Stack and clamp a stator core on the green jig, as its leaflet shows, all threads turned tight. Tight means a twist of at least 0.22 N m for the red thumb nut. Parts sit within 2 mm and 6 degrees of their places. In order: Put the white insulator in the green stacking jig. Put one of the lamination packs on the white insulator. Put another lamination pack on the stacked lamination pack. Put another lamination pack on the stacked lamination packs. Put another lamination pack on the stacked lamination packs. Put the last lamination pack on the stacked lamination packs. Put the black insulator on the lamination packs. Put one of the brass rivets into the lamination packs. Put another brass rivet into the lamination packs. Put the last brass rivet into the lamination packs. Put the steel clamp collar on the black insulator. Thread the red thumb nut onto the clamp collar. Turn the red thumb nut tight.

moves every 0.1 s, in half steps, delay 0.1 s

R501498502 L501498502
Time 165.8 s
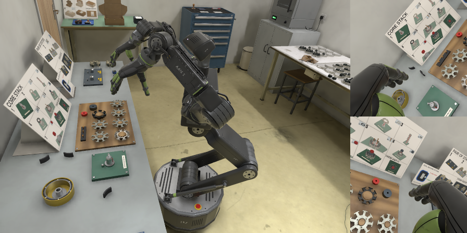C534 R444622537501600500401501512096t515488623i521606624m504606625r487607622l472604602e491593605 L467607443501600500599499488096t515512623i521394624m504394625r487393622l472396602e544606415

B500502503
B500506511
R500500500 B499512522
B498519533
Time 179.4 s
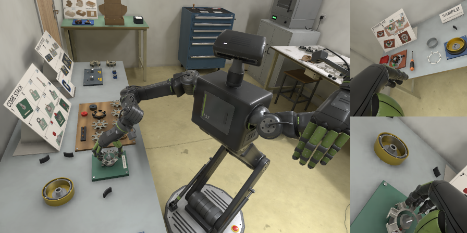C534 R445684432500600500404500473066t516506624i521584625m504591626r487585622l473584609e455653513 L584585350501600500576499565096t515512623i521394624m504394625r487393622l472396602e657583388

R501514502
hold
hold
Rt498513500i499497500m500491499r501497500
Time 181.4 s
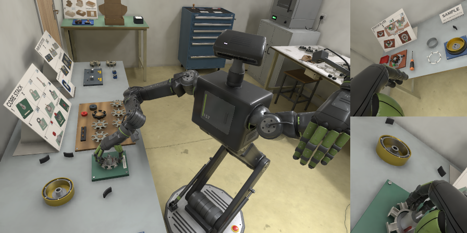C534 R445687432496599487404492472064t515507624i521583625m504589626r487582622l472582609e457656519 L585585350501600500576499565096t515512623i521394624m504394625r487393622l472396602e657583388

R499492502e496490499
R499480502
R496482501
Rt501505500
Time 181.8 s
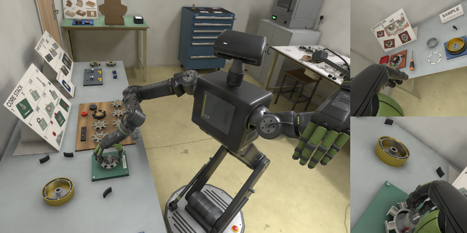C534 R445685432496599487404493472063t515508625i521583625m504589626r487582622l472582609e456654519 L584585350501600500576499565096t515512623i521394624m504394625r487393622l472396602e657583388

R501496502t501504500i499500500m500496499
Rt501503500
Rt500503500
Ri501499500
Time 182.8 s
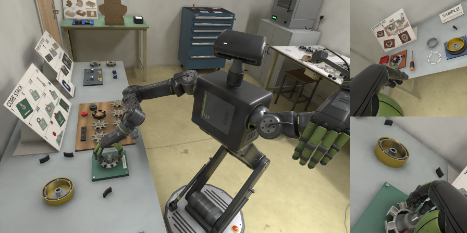C534 R445685432496599487404493472063t515507624i521583625m504588625r487582622l472582609e456654519 L584585350501600500576499565096t515512623i521394624m504394625r487393622l472396602e657583388

hold
R498500501505486494500
R496500501509474489500
R496504501508480491500
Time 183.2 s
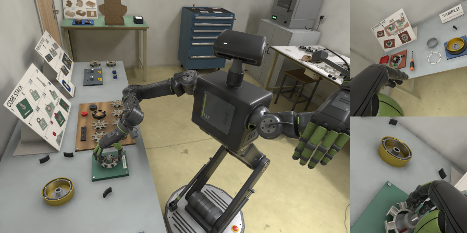C534 R444685432502600492408499461063t515507624i521583625m504588625r487582622l472582609e456653520 L584585350501600500576499565096t515512623i521394624m504394625r487393622l472396602e657583388

R498508501
R502512499
R502512501
R501508502
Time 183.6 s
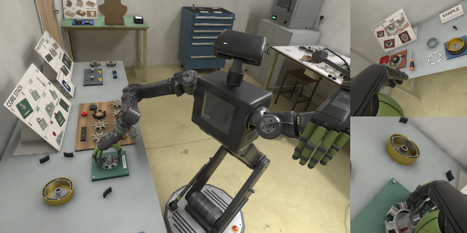C534 R445687432503600492408500460063t515507624i521583625m504588625r487582622l472582609e456653521 L584585350501600500576499565096t515512623i521394624m504394625r487393622l472396602e657583388

hold
Rt500504500i499499500
R499504502t500505500i499498500r500499500
hold
Rt501505500
R499500502
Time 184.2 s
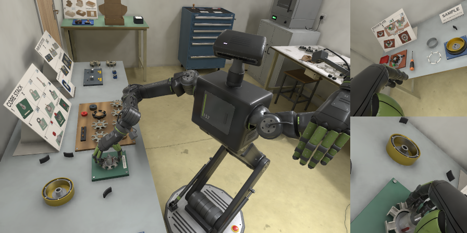C534 R444687432503600492408499460063t515507624i521584625m504588625r487581622l472582609e456653521 L585585350501600500576499565096t515512623i521394624m504394625r487393622l472396602e657583388

R499488502r500499500
R499478502
R501480502
Rt499504500m500497500
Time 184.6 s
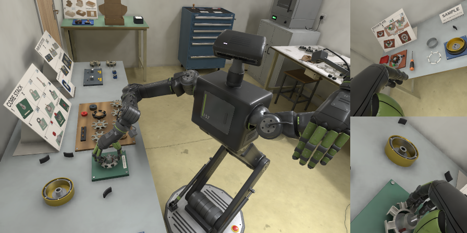C534 R444684432503600492408500460063t516508625i520583625m504588625r487580622l472582609e456652520 L584585350501600500576499565096t515512623i521394624m504394625r487393622l472396602e657583388

R500496500t499503500i500501500
Rt499502500
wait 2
R501504502500498500500t499504500i501499500
R501508502t499505500
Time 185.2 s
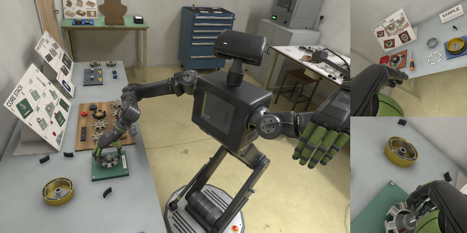C534 R444684432503600492408500460064t516507624i520583625m504588625r487580622l472582609e456652520 L584585350501600500576499565096t515512623i521394624m504394625r487393622l472396602e657583388

R499510502498498501500i500498500r500499500
R499510502
R501510502i500499500
R501510502t500504500
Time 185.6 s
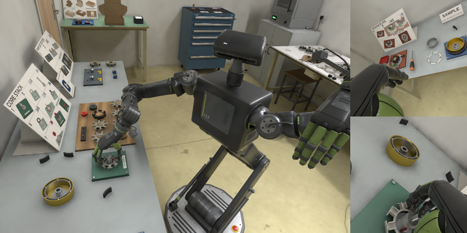C534 R444686432503600492409499459063t515507624i521583625m504588625r487580622l472582609e456653521 L584585350501600500576499565096t515512623i521394624m504394625r487393622l472396602e657583388

Ri500501500
R499506502t500503500
hold
Ri500499500
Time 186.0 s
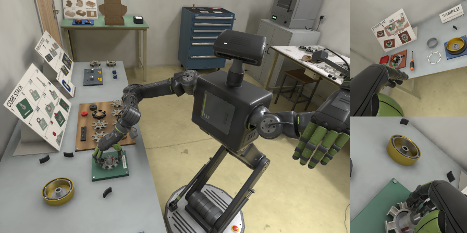C534 R444687432502600491409499459064t515507624i521585625m504588625r487580622l472582609e457654522 L584585350501600500576499565096t515512623i521394624m504394625r487393622l472396602e657583388

Rt500506500i500495500m500496500
Rt500508500i500494500
Rt500507500i500495500m500497500
Rt500502500i500499500m500499500
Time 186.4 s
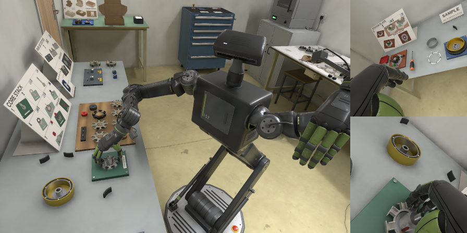C534 R444688432503600491409499459064t515507624i522585625m504588625r487580622l472582609e457654522 L584585350501600500576499565096t515512623i521394624m504394625r487393622l472396602e657583388

Rt500498500i500502500m500501500r500501500l500501500
Rt500496500i499504500m500504500r500504500l500504500
R502500501t500494500i499505500m500505500r500506500l500506500
Rt500487500i499511500m500513500r500520500l500515497
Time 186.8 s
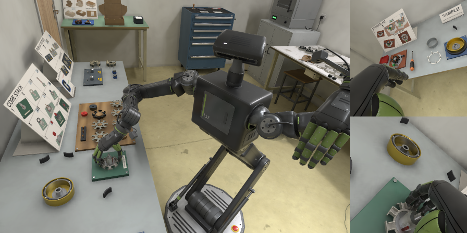C534 R444688432503600492409499459069t515505624i521589625m504590625r487582622l472584609e457654522 L584585350501600500576499565096t515512623i521394624m504394625r487393622l472396602e657583388

Rt500490500i500511500m500509500r500517500
hold
Ri500502500l500504498
hold
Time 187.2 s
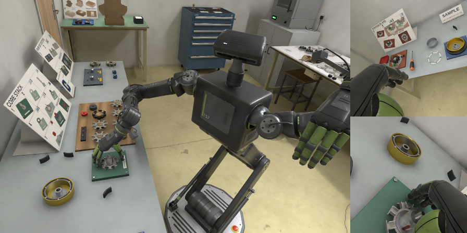C534 R445688432503600492409499459091t515494625i521600625m504600625r487600622l472598606e457654522 L584585350501600500576499565096t515512623i521394624m504394625r487393622l472396602e657583388

Rm500499500
hold
R499494502
R499476502
R499452502
R497434505500498500500e488468495
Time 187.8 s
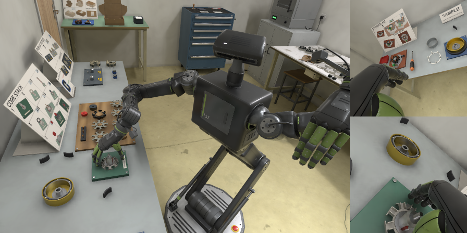C534 R445683432503600492409499459090t515494625i521600625m504599625r487600622l472598605e456652521 L584585350501600500576499565096t515512623i521394624m504394625r487393622l472396602e657583388

R494426516502494499500
R482436545502486501500
R468454574501478502500
R454474604501468502500
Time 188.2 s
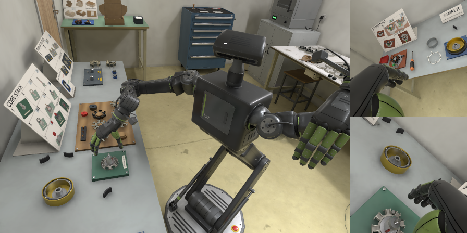C534 R441670441502600493414499450090t515494625i521600625m504599625r487600622l472598605e456644531 L584585350501600500576499565096t515512623i521394624m504394625r487393622l472396602e657583388

R449488622502462501500
R447496631503460503500
R445498631503458503500
R447500629503458503500
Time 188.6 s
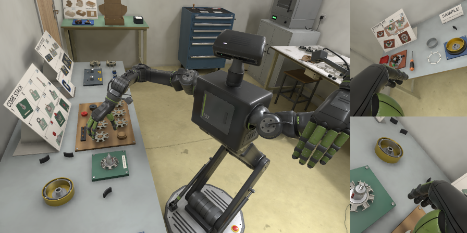C534 R430669468502600496432499426090t515494625i521600625m504599625r487600622l472598605e469630560 L584585351501600500576499565096t515512623i521394624m504394625r487393622l472396602e657583388

R445500625503460503500
R452512612502466501500
R460526591502470501500
R473546562502478501500
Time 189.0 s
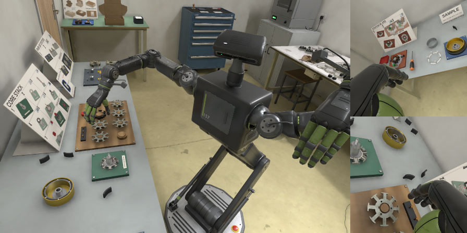C534 R420670490502600498451499413090t515494625i521600625m504599625r487600622l472598605e479619570 L585585351501600500576499565096t515512623i521394624m504394625r487393622l472396602e657583388

R485560534502488501500
R495566512
R499560502
R499540498
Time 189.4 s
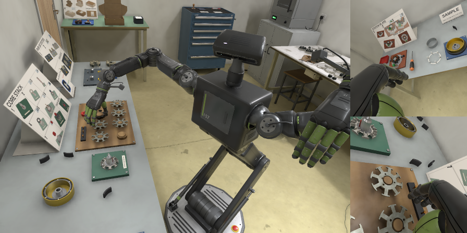C534 R417684497501600499458499409090t515494625i521600625m504599625r487600622l472598605e479620569 L584585351501600500576499565096t515512623i521394624m504394625r487393622l472396602e657583388

R499520498
hold
hold
hold
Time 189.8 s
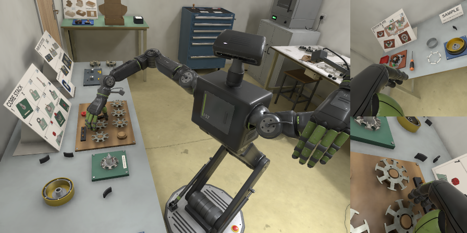C534 R417687497501600499458499409090t515494625i521600625m504599625r487600622l472598605e478621569 L584585351501600500576499565096t515512623i521394624m504394625r487393622l472396602e657583388

hold
hold
R501498498
R501498496
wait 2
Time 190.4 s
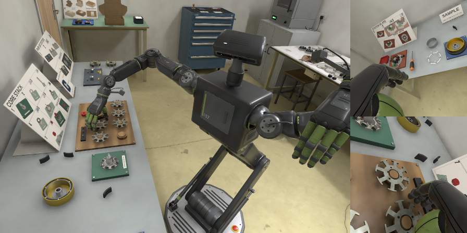C534 R417687497501600499458499409090t515494625i521600625m504599625r487600622l472598605e478621569 L584585351501600500576499565096t515512623i521394624m504394625r487393622l472396602e657583388

hold
R501500502t500511500i500488500m500489500r500489500l500490504
R502502506502498501500m500488500l500489504
Rt500511500i500489500m500488500r500489500l500489503
R501500502t499500500i500501500m501500500r500496500l499500500
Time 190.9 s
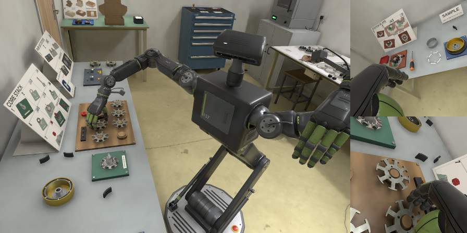C534 R418687497500600500459500409076t516501624i521592625m503592626r487589622l473585610e478620569 L584585351501600500576499565096t515512623i521394624m504394625r487393622l472396602e657583388

Rt500507501i500497501m501498500l499505499
R501498502t500514501i500493501m501497500
R501490502t501517501i500490501m500494500
R500478500i500489500m500493499l501500500
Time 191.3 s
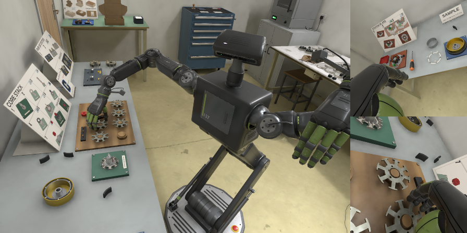C534 R418686498500600500459500409073t516504625i521592626m504593626r487588622l472590609e479620569 L584585351501600500576499565096t515512623i521394624m504394625r487393622l472396602e657583388

R501456498500502500500t500512500m500493499r500499500
R502438491499508498500t500507498i500494499m500494499r500496500l500496500e509496508
R508438477499524498500t500510498i500492499m500491500l500496500e508498506
R515450460500540500500t499494500i500501500m500497501
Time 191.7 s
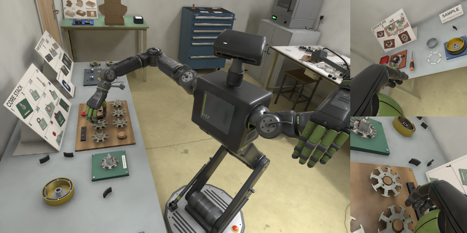C534 R418675496501600499451500413046t516520624i521579625m504583625r487585622l473586609e480619571 L584585351501600500576499565096t515512623i521394624m504394625r487393622l472396602e657583388

R512472469500530500500t499491500
R504488486
hold
hold
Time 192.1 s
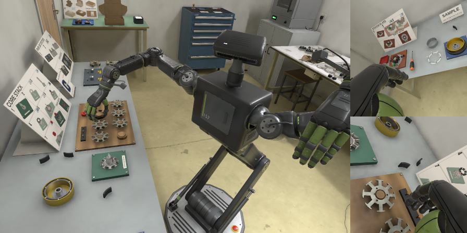C534 R420672492501600500440500420056t515511624i521582626m504583626r487584622l473585609e480619570 L584585351501600500576499565096t515512623i521394624m504394625r487393622l472396602e657583388

R495500512500486500500t500498500i500502500m500502500r500501500l500502500
R490500524500474500500t500486500i500514500m500514500r500513500l500512497
R490498528500470500500t500483500i500514500m500517500r500515499l500514496
R491498526500472500500t500486500i500513500r500513499
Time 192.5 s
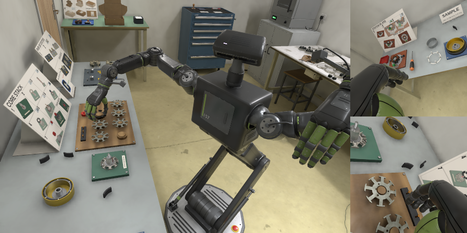C534 R419672496501600500453500412078t515500625i521593626m504594626r487594622l472596607e481618571 L584585351501600500576499565096t515512623i521394624m504394625r487393622l472396602e657584388

R492498515500482500500l500504498
R497500505500492500500i500503500
R500500500
hold
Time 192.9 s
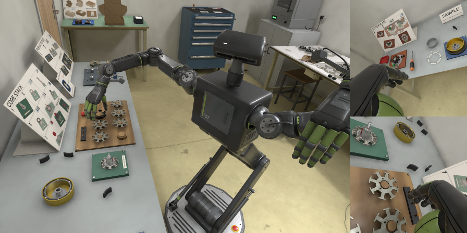C534 R418672498501600499461499408091t515494624i521600626m504600626r487600621l473598606e480619571 L584585351501600500576499565096t515512623i521394624m504394625r487393622l472396602e657584388

R499504498
R499512498
R500536500
R500560500
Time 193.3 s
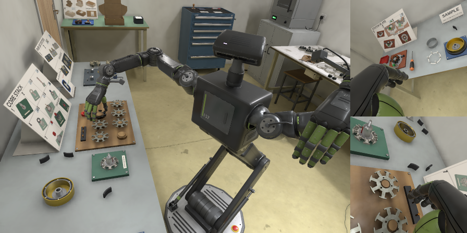C534 R418676498501600499461500408091t515494624i521600626m504600626r487600621l473598606e480619571 L584585351501600500576499565096t515512623i521394624m504394625r487393622l472396602e657584388

R499562498
R499552498
R500532500
R500514500
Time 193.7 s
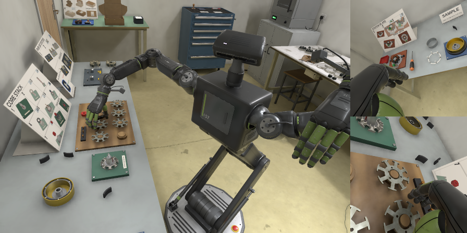C534 R418687498501600499461500408091t515494624i521600626m504600626r487600621l473598606e479621570 L584585351501600500576499565096t515512623i521394624m504394625r487393622l472396602e657584388

R499504498
hold
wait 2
Rt500512500i500489500m500489500r500487500l500489504
R500496500
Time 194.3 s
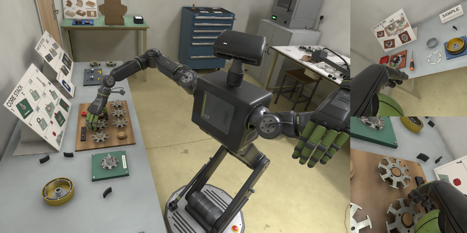C534 R418688498501600499461500408087t515496625i521597626m504598626r487597621l473596607e479621569 L584585351501600500576499565096t515512623i521394624m504394625r487393622l472396602e657584388

Rt500511500i500490500m500489500r500488500l500490503
Rt500499500i500501500m500500499r500500501l499501500
R501498502t500505501i499498501m500499500r500503500l499508498
R502496501t500513501i499494501m500498500
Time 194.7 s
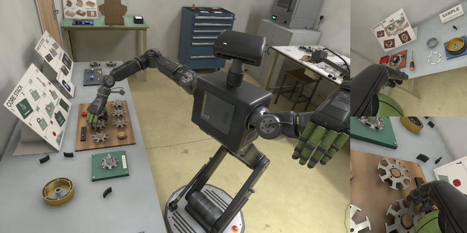C534 R418687498501600499461499408078t515501625i521595625m504595625r487588622l473585610e479621569 L584585350501600500576499565096t515512623i521394624m504394625r487393622l472396602e657584388

R501488502t501517500i499490501m500495500r500498500
R500476500m500493500
R500456500502502499500t501512499i500490500l499500500
R503440495502506499500t500510498i500488499m500491499r500498500l500495500
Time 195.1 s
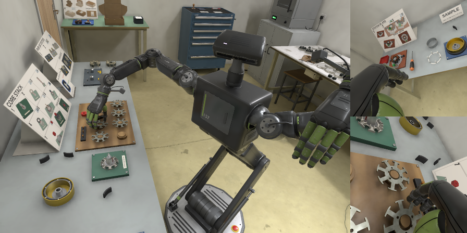C534 R418684498501600499461500408057t516517625i521587626m504591625r487588622l473591609e479620570 L584585351501600500576499565096t515512623i521394624m504394625r487393622l472396602e657584388

R508440479500522500500t500510498i500490499m500490499r500498500l500495500
R508464477500522500500t499491500i500500499m500495500r500496500l500498500
R505488488500510500500l499501499
Rl499503499
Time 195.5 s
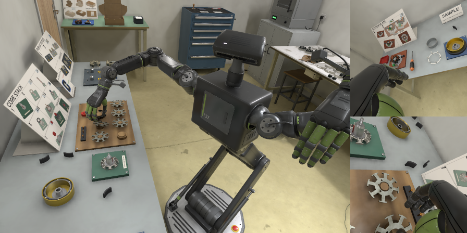C534 R419674495501600500450500413046t515520624i521580625m504582625r487585622l473583611e481618571 L584585351501600500576499565096t515512623i521394624m504394625r487393622l472396602e657584388

hold
R500498500500496500500t500491500i500507500m500507500r500507500l499510497
R498498501496486501500t500482500i500516500m500517500r500515499l499515495
R499500502493470504500t500484500r500515499
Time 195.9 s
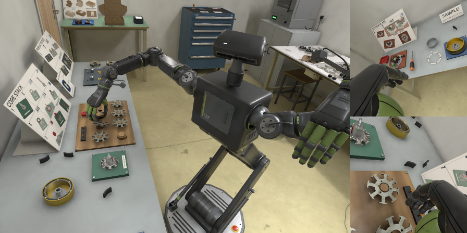C534 R419674495501600500452500412063t515508624i521587625m504586625r487587622l473585610e481618571 L584585351501600500576499565096t515512623i521394624m504394625r487393622l472396602e657584388

R498500507492450507500
R497500511488434510500i500503500r500504500l499507497
R497500511485422513500
R498502513486414517500
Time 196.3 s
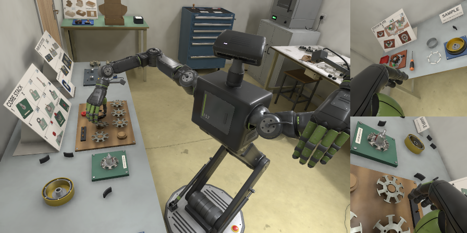C534 R419674497497600491491490401090t515494624i521600625m504600625r487600621l472597606e478622569 L584585351501600500576499565096t515512623i521394624m504394625r487393622l472396602e657584388

R497500511488412522500
R497500511489412526500
R497502511490414528500
R497502511492418528500
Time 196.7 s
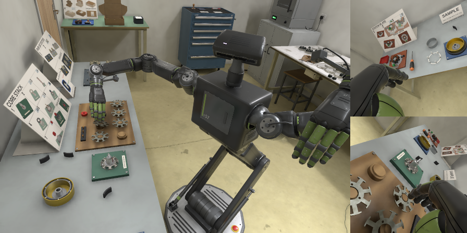C534 R418674499490597476555485418090t515494624i521600625m504600625r487600621l472600605e470629561 L584585351501600500576499565096t515512623i521394624m504394625r487393622l472396602e657584388

R499502511495428526500
R498506509497444524500
R500518506499464517500
R501528502501480510500
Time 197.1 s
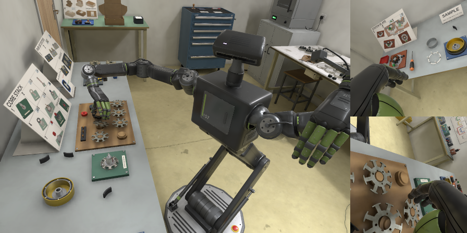C534 R417675501486593465588495453090t515494624i521600625m504600625r487600621l472600605e466633556 L584585351501600500576499565096t515512623i521394624m504394625r487393622l472396602e657584388

R500524500501492504500
R500512500
hold
hold
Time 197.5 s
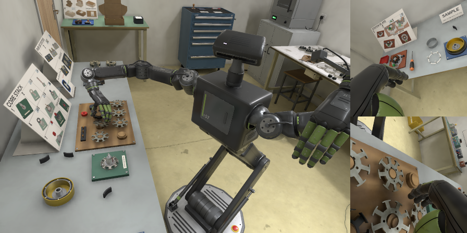C534 R417680501486592464591498459090t515494624i521600625m504600625r487600621l472600605e466634556 L584585351501600500576499565096t515512623i521394624m504394625r487393622l472396602e657584388

hold
hold
R499514498
R501528496502498499500
R501536498
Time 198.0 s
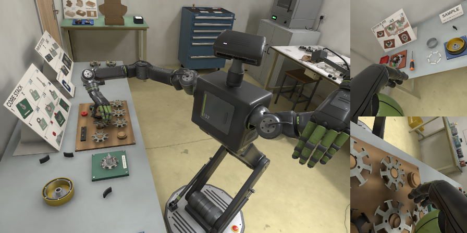C534 R417683501486593465591498459090t515494624i521600625m504600625r487600621l472600605e466635555 L584585351501600500576499565096t515512623i521394624m504394625r487393622l472396602e657584388

R499534498
R501522498
R502510499
R500502500
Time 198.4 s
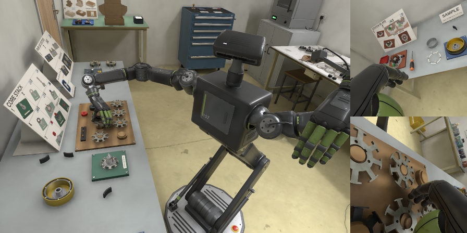C534 R417688501486593465591498460090t515494624i521600625m504600625r487600621l472600605e466636555 L584585351501600500576499565096t515512623i521394624m504394625r487393622l472396602e657584388

hold
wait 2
R502498499501496502500t500512500i500487500m500488500r500488500l501490504
R502498499501494504500
Rt500511500i500488500m500488500r500488500l501491504
